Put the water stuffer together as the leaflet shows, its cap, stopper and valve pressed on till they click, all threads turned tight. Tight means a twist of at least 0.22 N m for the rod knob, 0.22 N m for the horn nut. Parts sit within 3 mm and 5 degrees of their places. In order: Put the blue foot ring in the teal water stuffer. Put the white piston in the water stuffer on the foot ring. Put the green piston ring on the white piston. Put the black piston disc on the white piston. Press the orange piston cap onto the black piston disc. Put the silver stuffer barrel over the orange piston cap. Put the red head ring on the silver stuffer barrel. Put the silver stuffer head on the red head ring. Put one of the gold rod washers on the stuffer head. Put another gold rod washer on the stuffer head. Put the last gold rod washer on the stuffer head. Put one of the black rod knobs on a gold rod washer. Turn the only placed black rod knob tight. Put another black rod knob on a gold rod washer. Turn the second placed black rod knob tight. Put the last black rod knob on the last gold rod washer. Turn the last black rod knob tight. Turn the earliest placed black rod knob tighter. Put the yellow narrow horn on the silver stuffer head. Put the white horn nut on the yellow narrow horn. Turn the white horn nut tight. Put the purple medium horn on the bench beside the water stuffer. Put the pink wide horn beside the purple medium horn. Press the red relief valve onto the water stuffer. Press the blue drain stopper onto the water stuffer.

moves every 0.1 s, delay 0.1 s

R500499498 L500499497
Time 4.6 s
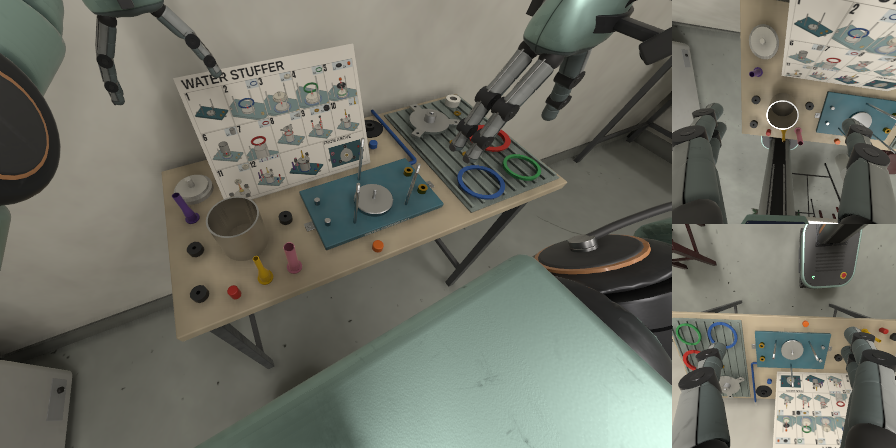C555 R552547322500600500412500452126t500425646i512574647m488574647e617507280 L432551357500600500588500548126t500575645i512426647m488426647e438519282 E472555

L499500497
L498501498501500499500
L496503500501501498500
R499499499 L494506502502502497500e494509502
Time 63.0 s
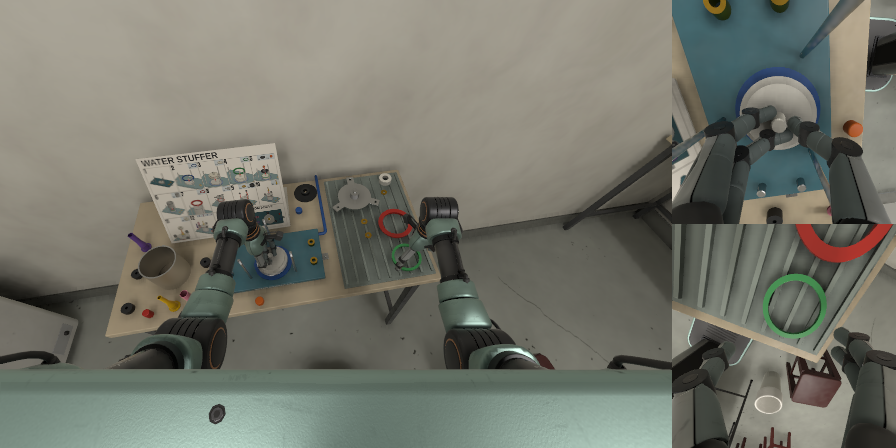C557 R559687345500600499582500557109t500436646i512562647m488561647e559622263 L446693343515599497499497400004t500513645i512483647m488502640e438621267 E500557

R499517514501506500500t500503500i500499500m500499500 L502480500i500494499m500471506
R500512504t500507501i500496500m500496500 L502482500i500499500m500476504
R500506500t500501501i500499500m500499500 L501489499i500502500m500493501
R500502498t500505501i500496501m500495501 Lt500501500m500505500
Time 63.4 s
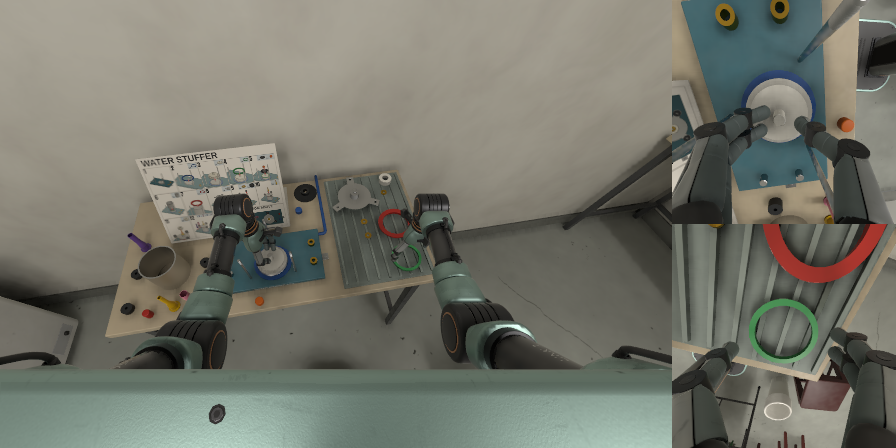C557 R558694351500600500586500550099t500441646i512558647m488558647e558618273 L446687343515599497499497400029t500520645i512477646m488472647e438621265 E500557

R500500498500500500500t500499500i500501500m500501500 Lm500509500
R500499499t500499499
hold
R500499499
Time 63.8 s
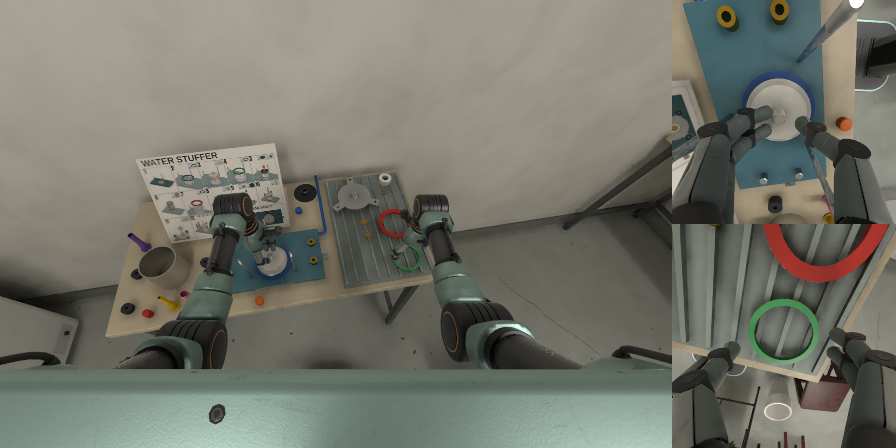C557 R558694351500600500586500550099t500441646i512558647m488557647e558618273 L446686344515599497499497400024t500521645i512480646m488479647e438621266 E500557

hold
R499499499
hold
R499498499 L499499499
hold
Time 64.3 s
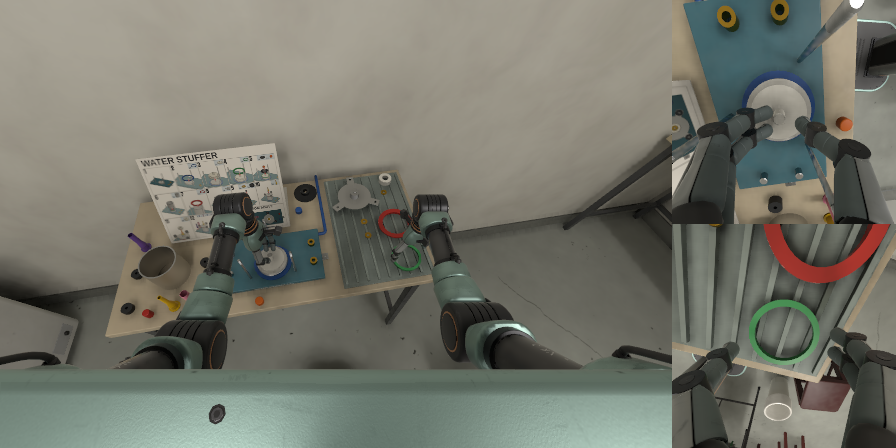C557 R558694351500600500586500550100t500440646i512558647m488558647e558618273 L446686344515599497499497400024t500521645i512480646m488480647e438621266 E500557

hold
hold
R502508496500502500500
R504517494501503500500
R503520495
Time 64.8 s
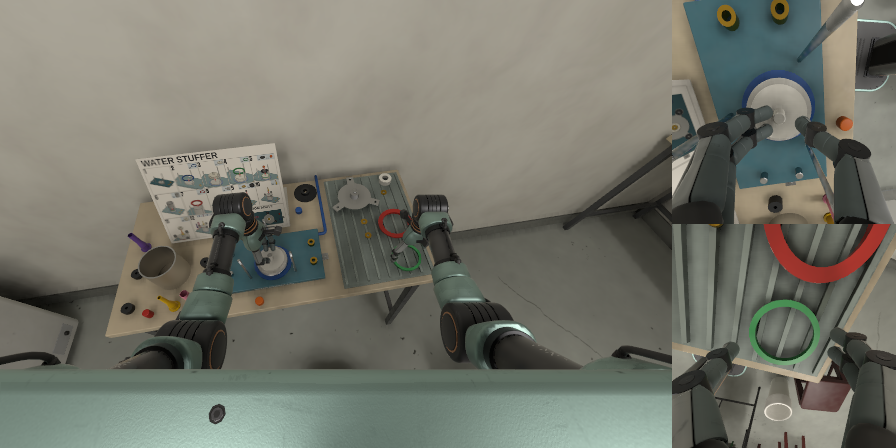C557 R558697350500600500587500549100t500440646i512558647m488558647e559618273 L446686344515599497499497400024t500521645i512480646m488480647e438621266 E500557

R501516498
R500510500500500500500
R500506499 L500499499
hold
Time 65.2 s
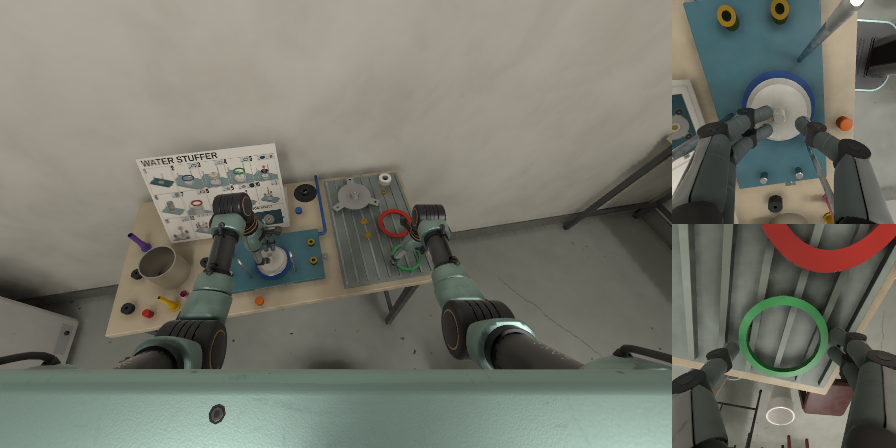C557 R559703350500600500588500548100t500440645i512558647m488558647e559617274 L446686344515599497499497400024t500521645i512480646m488480647e438621266 E500557

hold
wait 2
Rt500505500i500497500m500497500
Rt500506500i500496500m500496500
Rm500496500
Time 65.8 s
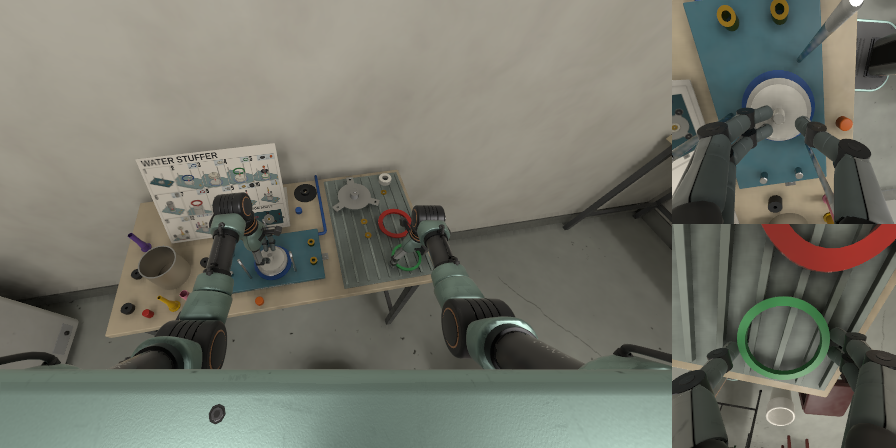C557 R559704350500600500588500548095t500444645i512556647m488555647e559617275 L446686343515599497499497400024t500521645i512480646m488480647e438621266 E500557

Rt500498500i500501500m500496500
Rt500501500i500498500m500499500
Rt500506501i500495501m500496501
Rt500512501i500491501m500493501
Rm500492501
Rt500512500i500491500m500491500 L500496499
L500484499501500503500
R500496499 L501470499501500505500
